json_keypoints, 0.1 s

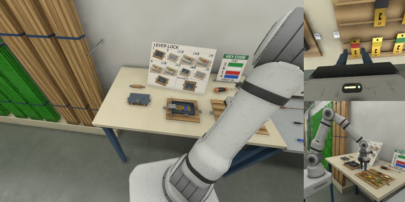R 326 -352 941, 0 0 -100, -29 -96 0, 42. Base. Camera 1 137 1506, 66 -11 -75, -16 -99 0
{"arm": {"points": [325.7, -352.1, 1061.3, 334.9, -322.5, 941.3, 317.3, -381.8, 941.3]}, "base": [0.0, 0.0, 0.000]}

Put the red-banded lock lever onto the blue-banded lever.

{"arm": {"points": [325.9, -351.8, 1056.2, 335.2, -322.7, 936.1, 317.3, -381.9, 936.3]}, "base": [0.2, 0.0, 0.000]}
